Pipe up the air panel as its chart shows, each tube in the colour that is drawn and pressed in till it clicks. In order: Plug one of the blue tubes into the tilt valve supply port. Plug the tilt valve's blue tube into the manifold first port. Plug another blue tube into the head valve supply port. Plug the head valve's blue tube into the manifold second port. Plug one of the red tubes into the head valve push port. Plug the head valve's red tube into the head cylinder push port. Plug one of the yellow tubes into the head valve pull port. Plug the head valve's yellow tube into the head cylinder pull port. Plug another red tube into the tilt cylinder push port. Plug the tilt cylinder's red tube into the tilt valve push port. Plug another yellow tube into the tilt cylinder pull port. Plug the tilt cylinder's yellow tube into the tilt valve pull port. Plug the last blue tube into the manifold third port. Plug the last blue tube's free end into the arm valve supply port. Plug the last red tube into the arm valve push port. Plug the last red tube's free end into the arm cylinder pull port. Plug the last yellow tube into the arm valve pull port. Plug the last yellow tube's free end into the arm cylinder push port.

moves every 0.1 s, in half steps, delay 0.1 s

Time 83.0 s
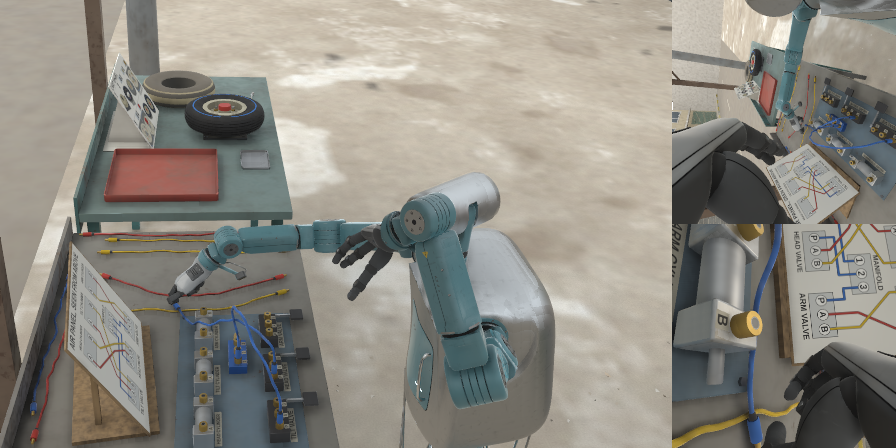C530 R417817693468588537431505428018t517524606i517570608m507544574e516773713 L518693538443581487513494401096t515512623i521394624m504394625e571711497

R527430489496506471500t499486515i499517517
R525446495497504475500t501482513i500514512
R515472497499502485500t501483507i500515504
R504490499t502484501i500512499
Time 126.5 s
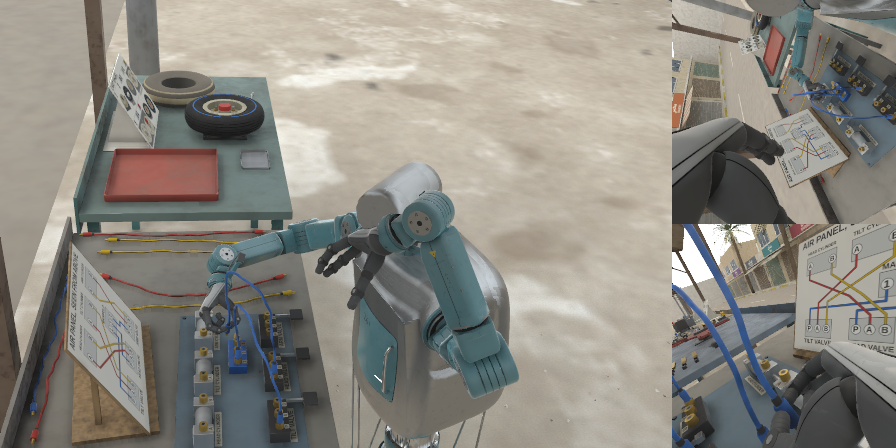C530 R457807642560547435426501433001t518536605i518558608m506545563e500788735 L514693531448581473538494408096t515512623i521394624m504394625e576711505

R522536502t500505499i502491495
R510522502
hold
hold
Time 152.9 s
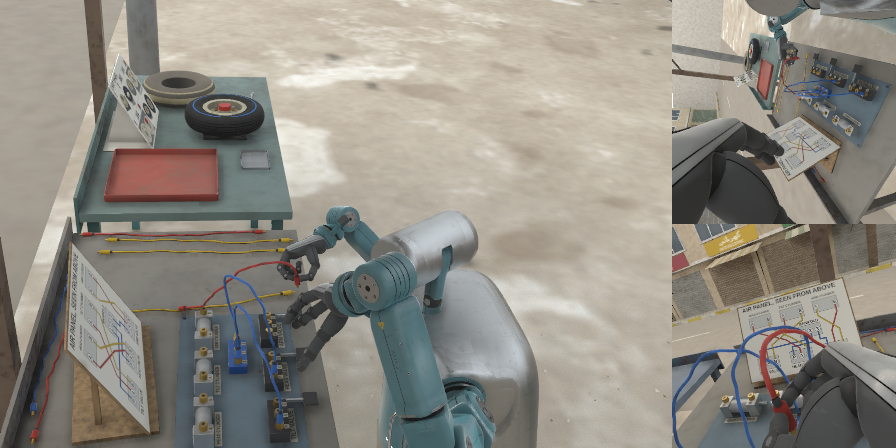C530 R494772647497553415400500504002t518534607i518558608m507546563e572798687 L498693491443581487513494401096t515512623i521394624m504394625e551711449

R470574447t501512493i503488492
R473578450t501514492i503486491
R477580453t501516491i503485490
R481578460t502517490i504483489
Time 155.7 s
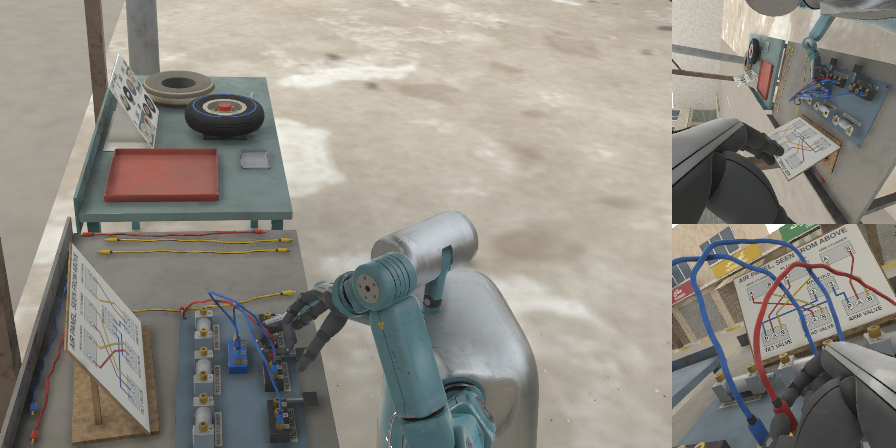C530 R483812627494541409400496504002t517534606i518558607m507546562e579812667 L498693491443581487513494401096t515512623i521394624m504394625e551711449

R500500500500500502500
R500502498
R500504498
R500508500
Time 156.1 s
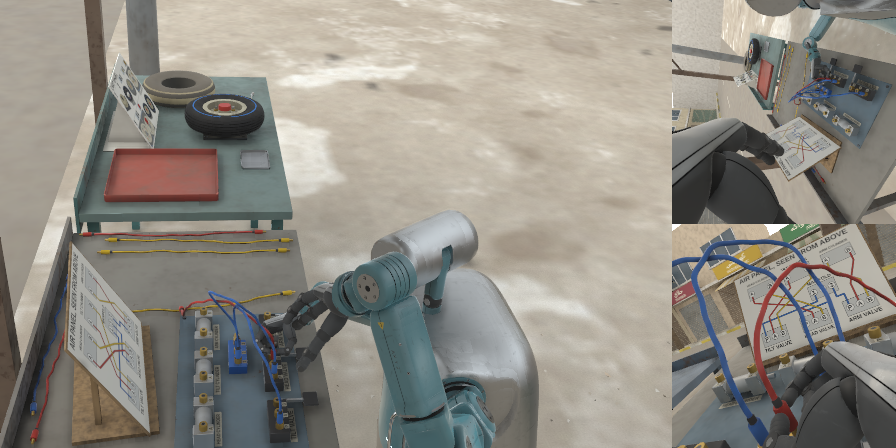C530 R483812627494540409400495504002t517534606i518558607m507546562e580812667 L498693491443581487513494401096t515512623i521394624m504394625e551711449

R500508500
R500508500
hold
Rt501509496i502491494m500500501
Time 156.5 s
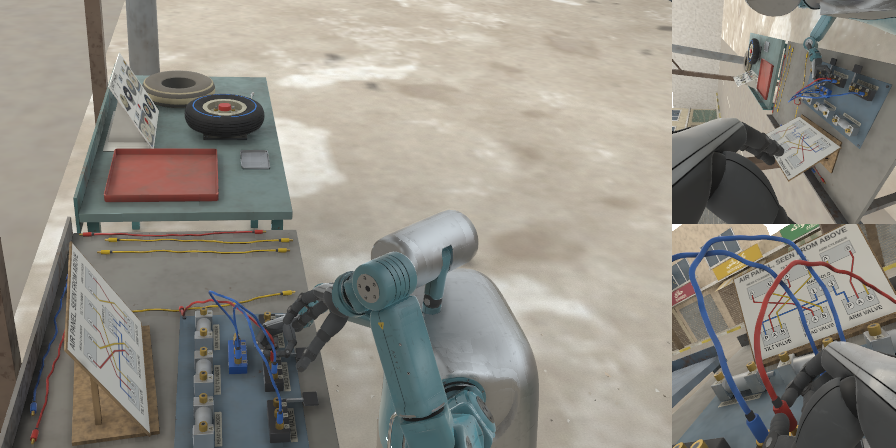C530 R483813627494540409400495504002t517534606i518558607m507546562e580813666 L498693491443581487513494401096t515512623i521394624m504394625e551711449

Rt501511495i502489493
Rt501513494i503488493
Rt501516492i503485491
R502506500500500502500t501518491i503484490
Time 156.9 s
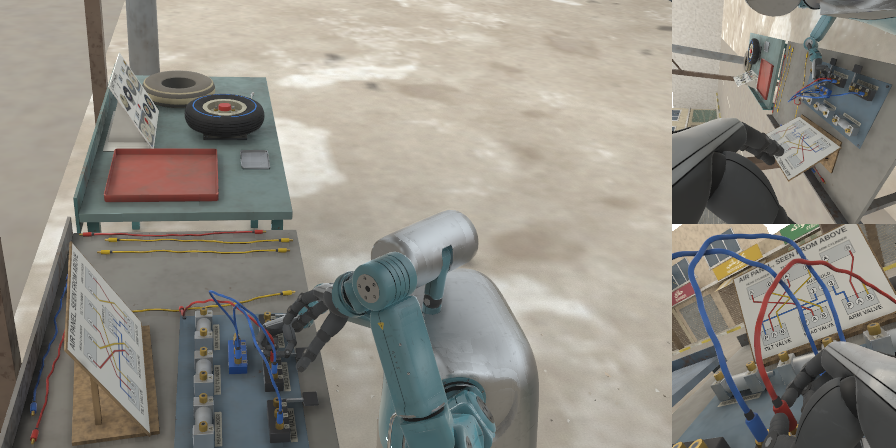C530 R483813627494541409400495504002t518534606i519558607m507546563e580813666 L498693491443581487513494401096t515512623i521394624m504394625e551711449

R502510502501500506500t501518490i501484489
R502514502500500508500
R502516500500500508500i503483488
R502518500501500506500
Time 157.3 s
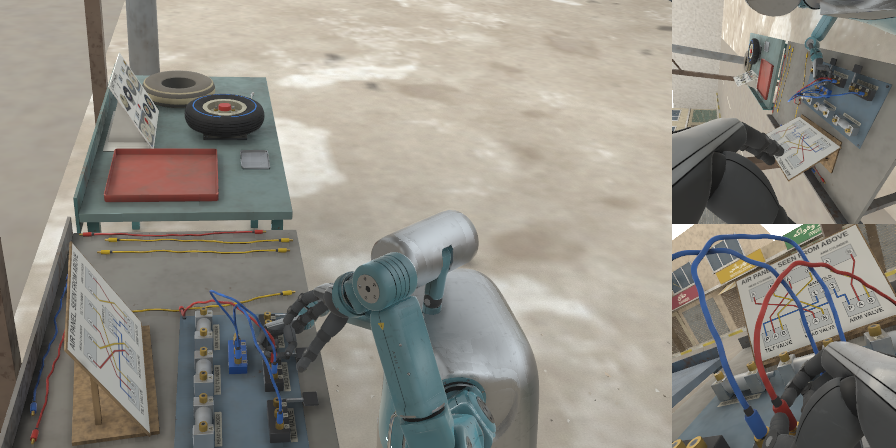C530 R483814627492540409400491504002t518535606i519558608m507546563e581813664 L498693491443581487513494401096t515512623i521394624m504394625e551711449

R502522500501500506500
R502524500501500504500
R504526501t500518490i503483490
R502526502
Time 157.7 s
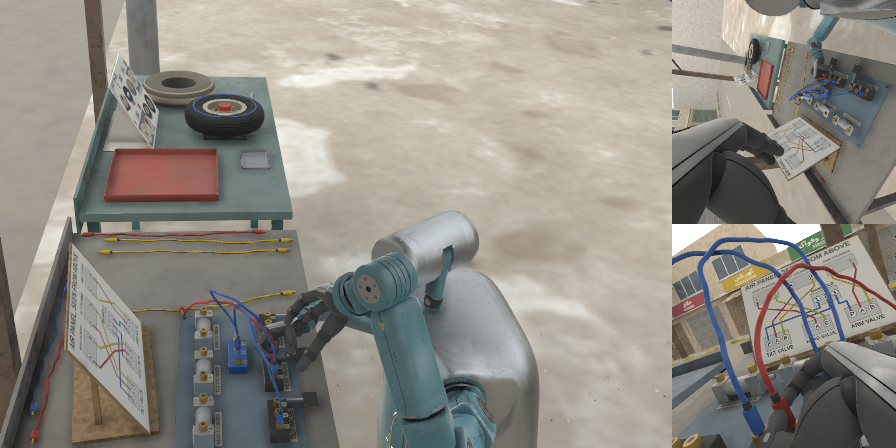C530 R483815627490540409401485504001t520535606i519558608m507546563e581814662 L498693491443581487513494401096t515512623i521394624m504394625e551711449

R502518500
hold
hold
R500506500t499512494i502487493
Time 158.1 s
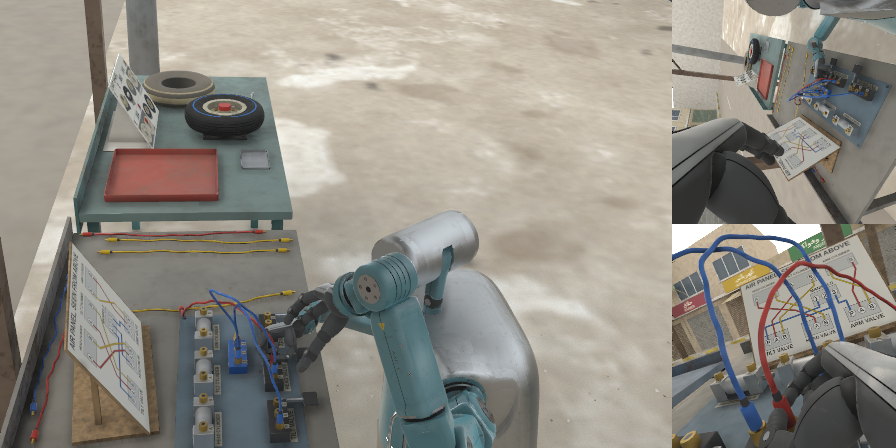C530 R483816627490540409401485504001t521536605i518558608m507546563e581815662 L498693491443581487513494401096t515512623i521394624m504394625e551711449

R500494498t500504498i501496498
R500492498500500500500t500499500i500501500
R500494502t501499500i500501500
R500486522t501498501i500502500
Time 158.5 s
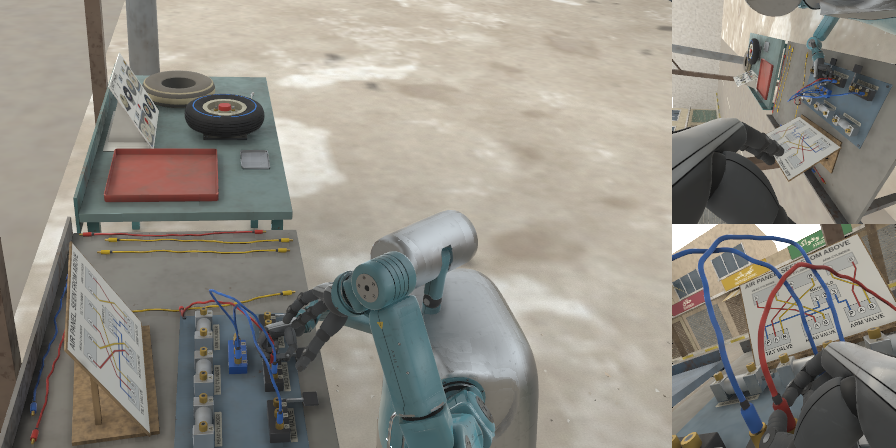C530 R483816627490540409401486504003t520534606i518560608m507546563e581814662 L498693491443581487513494401096t515512623i521394624m504394625e551711449

R495478548504498501500t501498500i500502500
R480476573513496498500t499494501i499507500m500499502
R463474586519492498500t498494500m500498506
R438480586529488499500t497495500m500498507
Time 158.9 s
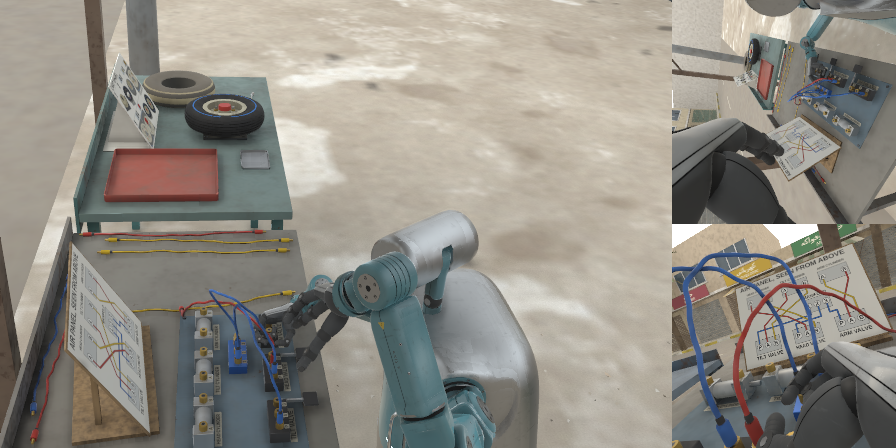C530 R480811639492545411401486501009t521530607i518564608m507545564e578812669 L498693491443581487513494401096t515512623i521394624m504394625e551711449

R420488578537486499500i500501499m500499507
R410492566541484500500t498499500m500500505
R409494560545484501500m500500504
R412492554546484503500
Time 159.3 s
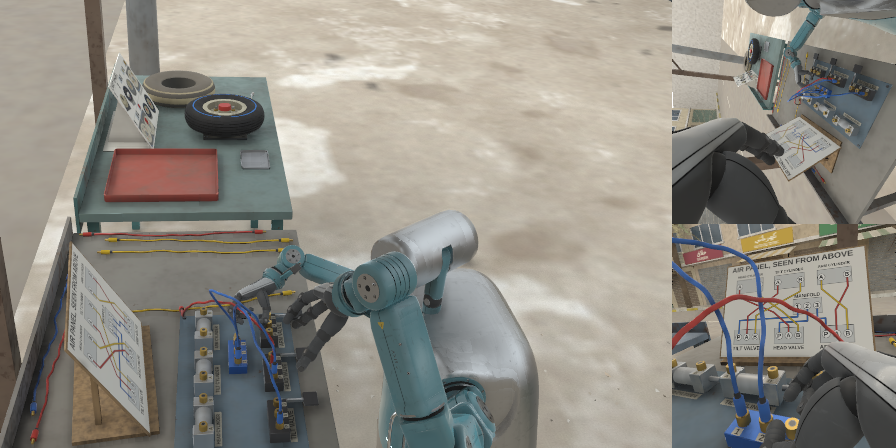C530 R463810655502567426402488486013t518527607i517567607m507543572e557802685 L498693491443581487513494401096t515512623i521394624m504394625e551711449

R417492551546486505500
R419492547544486506500
R424494544546486507500
R427496541545486509500
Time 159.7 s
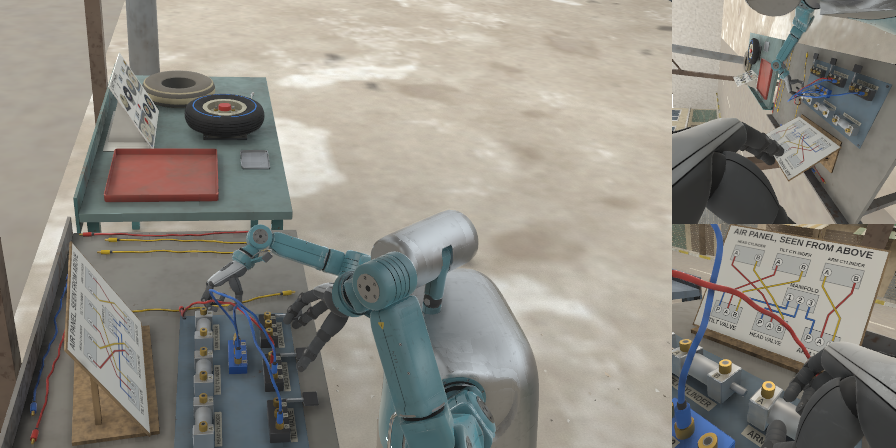C530 R446809667507587452405492471013t517527607i517567607m507543574e536787692 L498693491443581487513494401096t515512623i521394624m504394625e551711449

R429502539545486511500
R432506538544486513500
R434512536544486515500
R438516535542486516500
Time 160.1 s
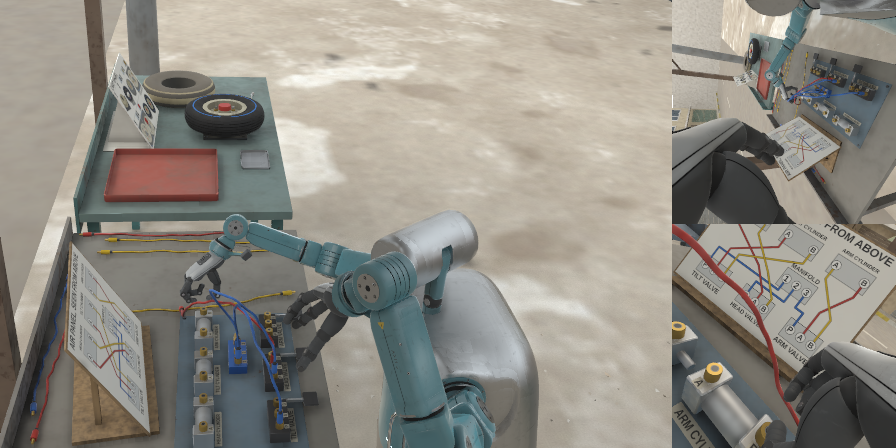C530 R431809677503598483409496459013t517527607i517567607m507543574e520780688 L498693491443581487513494401096t515512623i521394624m504394625e551711449

R443522532540486516500
R452526525534488513500
R462530519528490512500
R473534513522492510500
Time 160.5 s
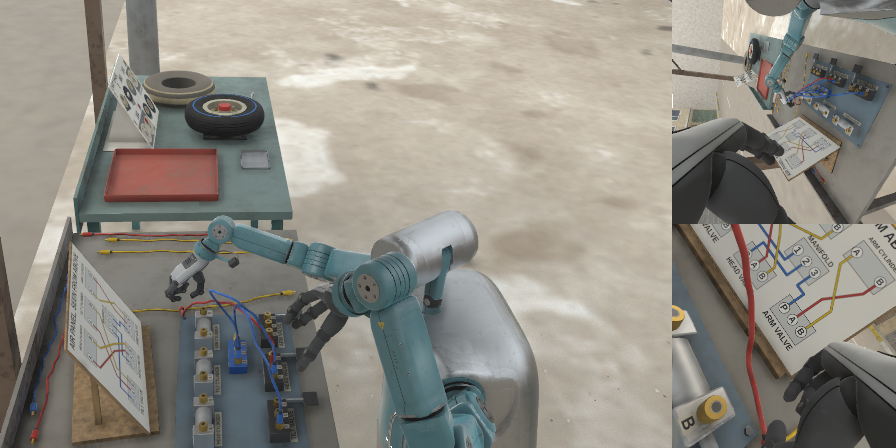C530 R420814685494599509413500450013t517527607i517567607m507543574e511777683 L498693491443581487513494401096t515512623i521394624m504394625e551711449

R482532509517494507500
R491522504
hold
hold
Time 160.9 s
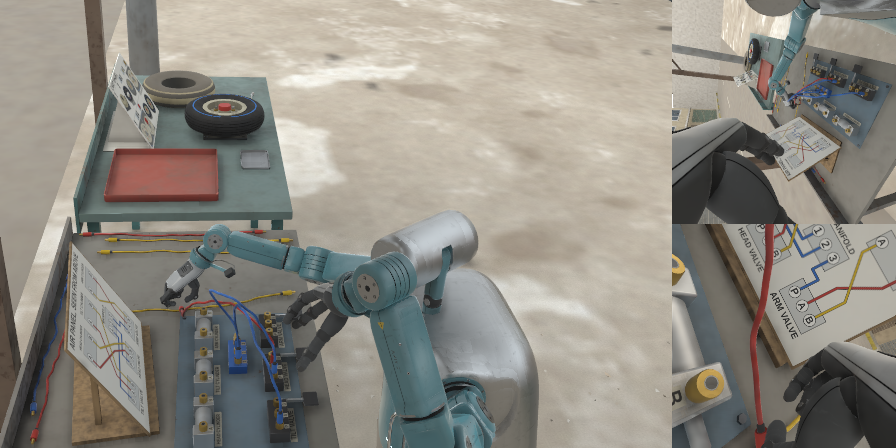C530 R416819687490598519415501447013t517527607i517567607m507543574e509779680 L498693491443581487513494401096t515512623i521394624m504394625e551711449

hold
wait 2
R500510508498502500500
R499520516496504499500
R498526520496506499500
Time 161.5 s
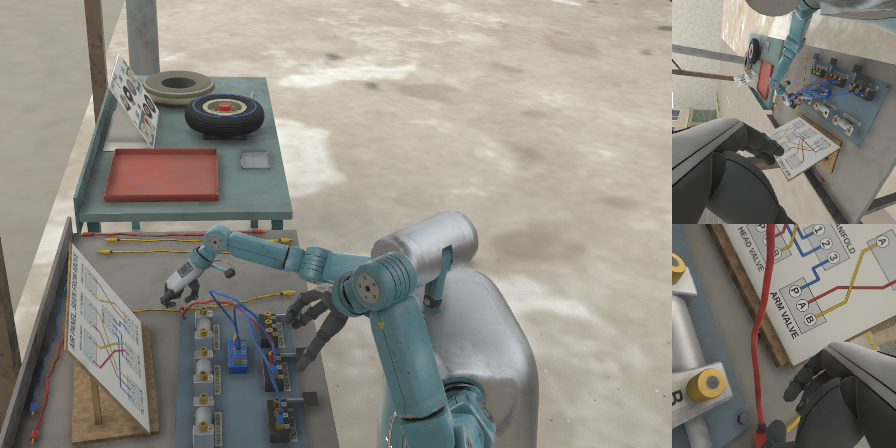C530 R416820688490598518415501448013t517527607i517567607m507543574e509779680 L498693491443581487513494401096t515512623i521394624m504394625e551711449

R496528520
R499528516498504500500
R498526510
R499522506
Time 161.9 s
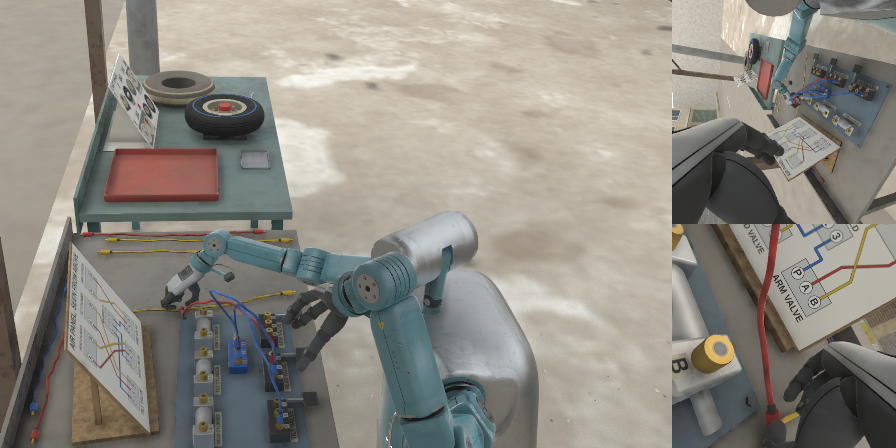C530 R416826692491598516413500451013t517527607i517567607m507543574e508779679 L498693491443581487513494401096t515512623i521394624m504394625e551711449

R499516504
R499508504
hold
hold
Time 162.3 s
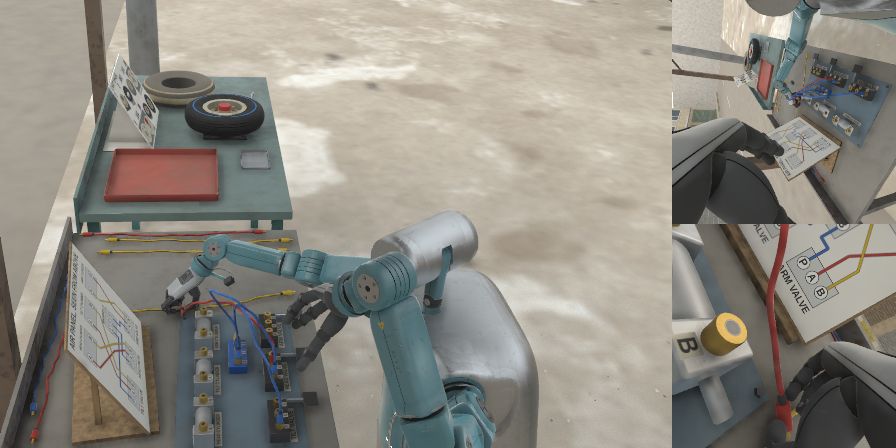C530 R416829693491598516413500451013t517527607i517567607m507543574e507779677 L498693491443581487513494401096t515512623i521394624m504394625e551711449

Rt500503500i500498500
Rt500505500i500495500
hold
Ri500495500
Rt500502500i500495500
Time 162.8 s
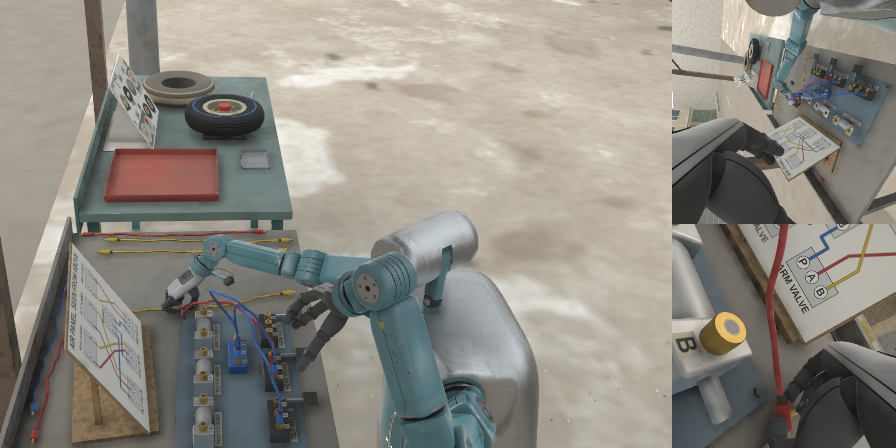C530 R416829693491598516413500451007t517531607i518563608m507543574e507779677 L498693491443581487513494401096t515512623i521394624m504394625e551711449

Ri500495500
Rt500498500i500499500
Rt501504497i501495497m500500499
Rt502512493i502490493m500500497
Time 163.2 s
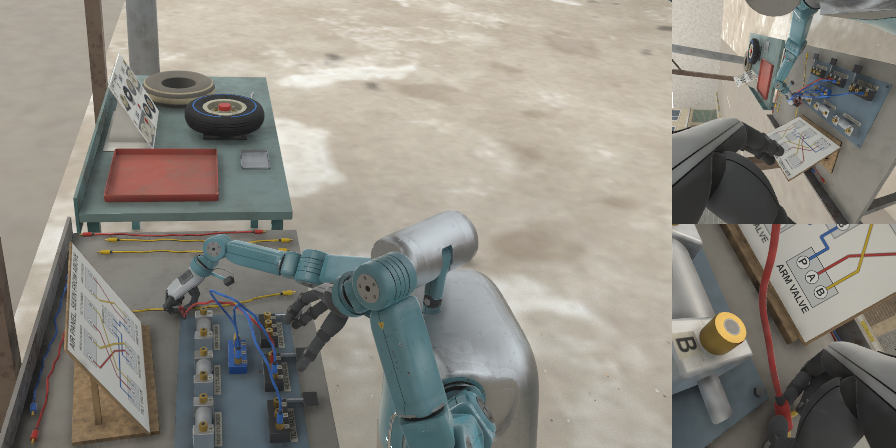C530 R416829693491598516413500451004t517531607i518559608m507543574e507779677 L498693491443581487513494401096t515512623i521394624m504394625e551711449

Rt502517491i503486491
Rt502515492m500500497
Rt502516491i503485492m500500497
Rm500500497
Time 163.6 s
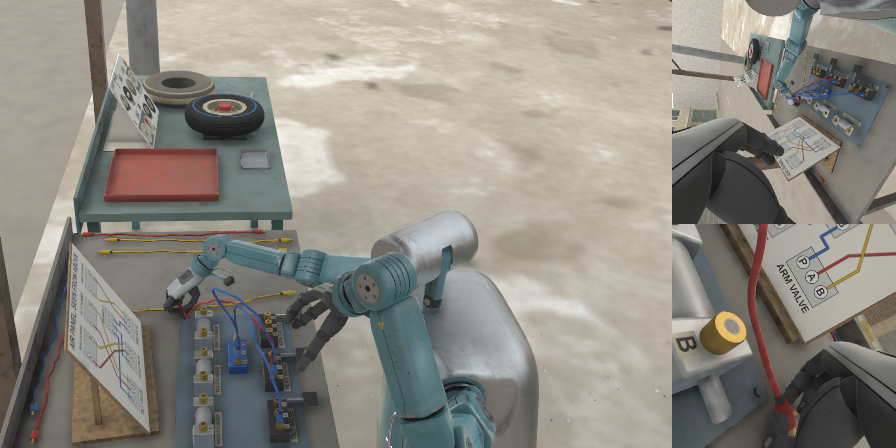C530 R416829693491598516413500451001t518534605i519557606m507543571e507779677 L498693491443581487513494401096t515512623i521394624m504394625e551711449

Rm500500497
Rm500500497
hold
R500496498498500500500m500500497
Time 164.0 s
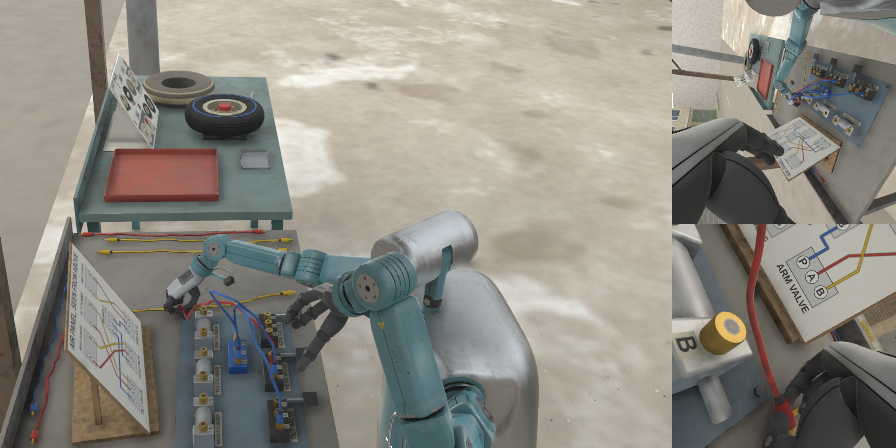C530 R416829693491598516413500451001t518534606i519557607m507543567e507779677 L498693491443581487513494401096t515512623i521394624m504394625e551711449

R501478496496500497500
R502456490493500497500
R507436475487498493500m500501498
R512426458483496491500
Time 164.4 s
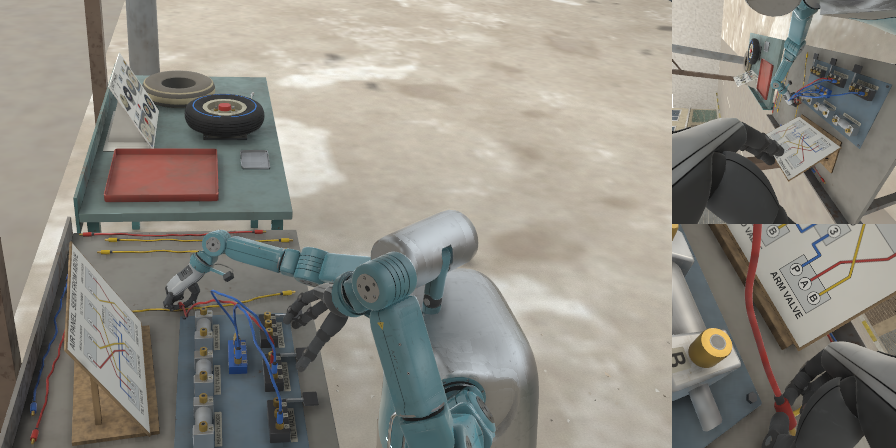C530 R416825692493599513413500451001t518535606i519557607m507543564e506778678 L498693491443581487513494401096t515512623i521394624m504394625e551711449

R515426442480496488500
R517432432478496486500
R516436426478496486500
R517442422478496486500
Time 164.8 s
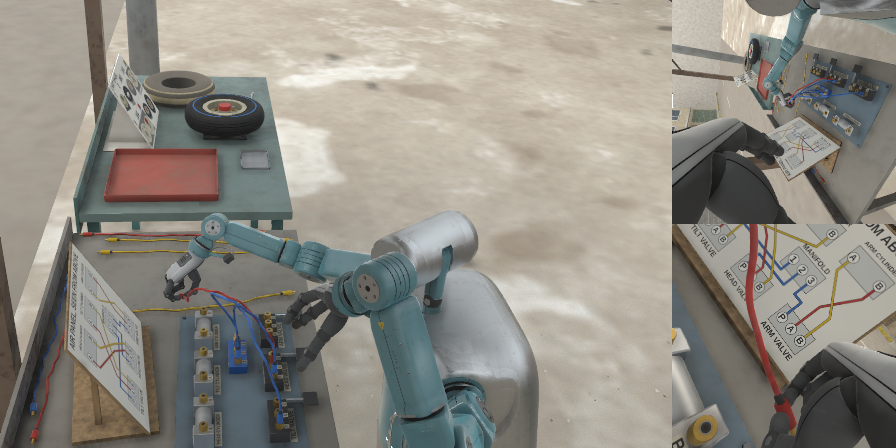C530 R419809680500600499414500449001t518535606i519557607m507544563e506775679 L498693491443581487513494401096t515512623i521394624m504394625e551711449

R518448418476496485500
R516452416474496485500
R515456413474494485500
R515460411475494483500
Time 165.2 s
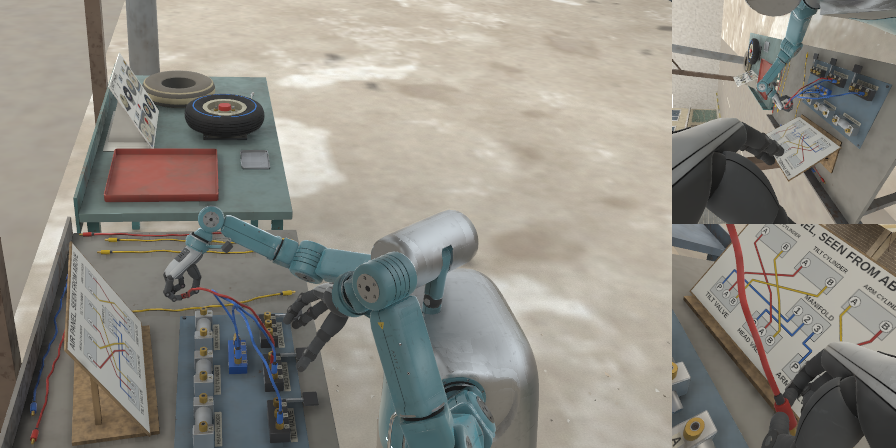C530 R423798662511598483415500447001t518535606i519557607m507544563e503774677 L498693491443581487513494401096t515512623i521394624m504394625e551711449

R514464409473494482500
R512466409473494481500
R509470410473494481500
R509474410473494481500
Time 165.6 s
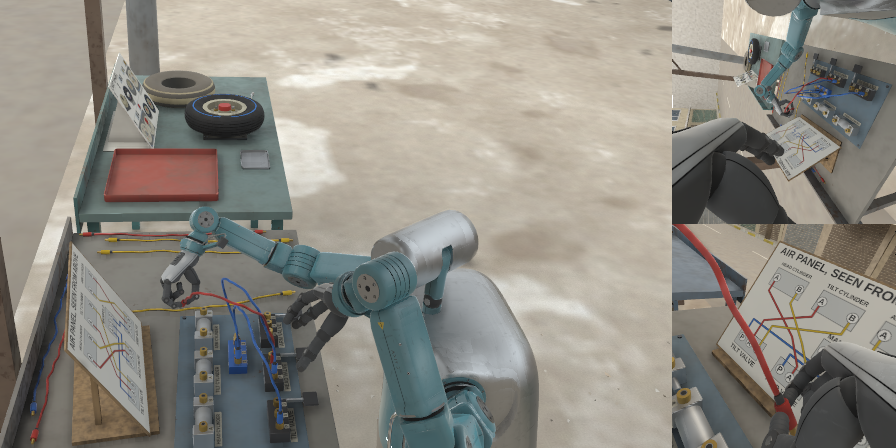C530 R427789642524591466418501443001t518535606i519557607m507544563e499774670 L498693491443581487513494401096t515512623i521394624m504394625e551711449

R508478416473496482500
R506480426476496485500
R504486438480496486500
R503490452484496489500
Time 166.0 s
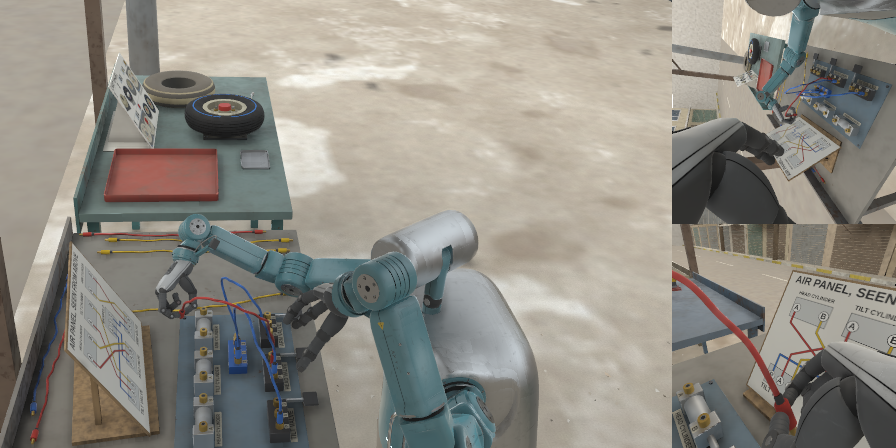C530 R429784623537579451420500440001t518535606i519557607m507544563e495775663 L498693491443581487513494401096t515512623i521394624m504394625e551711449

R501496474491498494500
hold
R500500500
hold
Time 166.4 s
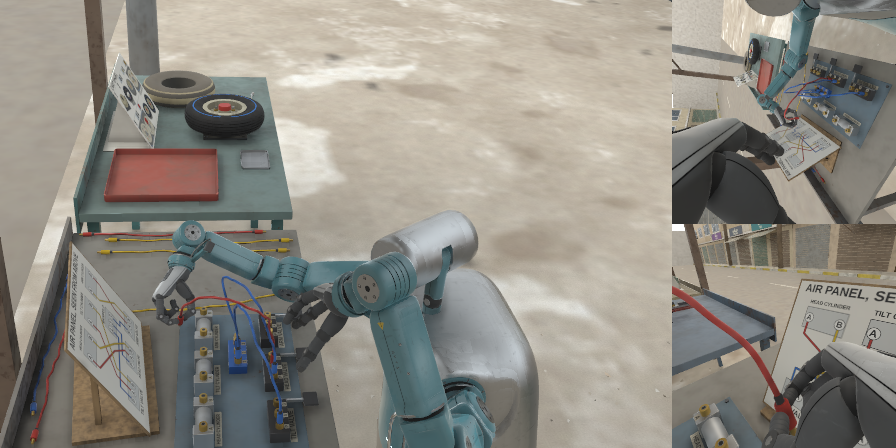C530 R430782616542573446421500438001t518535606i519557607m507544563e493776659 L498693491443581487513494401096t515512623i521394624m504394625e551711449

B500499501
B497492507
B491480518
B485467530
B481457540
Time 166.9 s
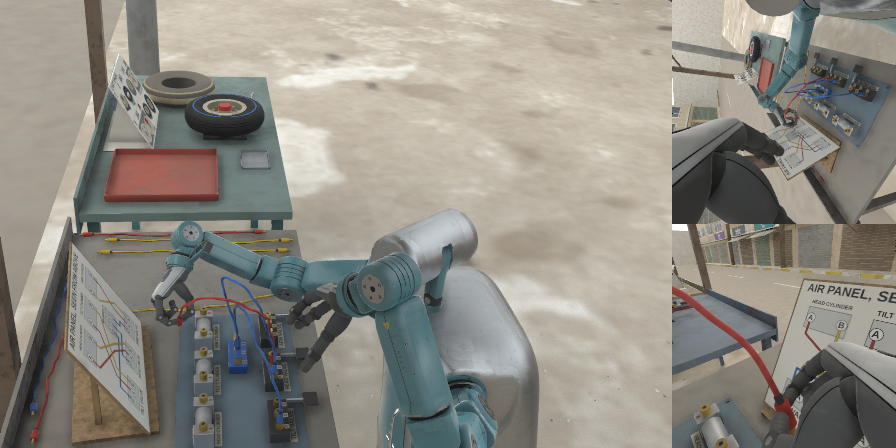C530 R430783616543573447423500436001t518535606i519557607m507544563e492776661 L501693492443581486515494401096t515512623i521394624m504394625e555711453

B479451546
B479448548
B480450546
B482456541
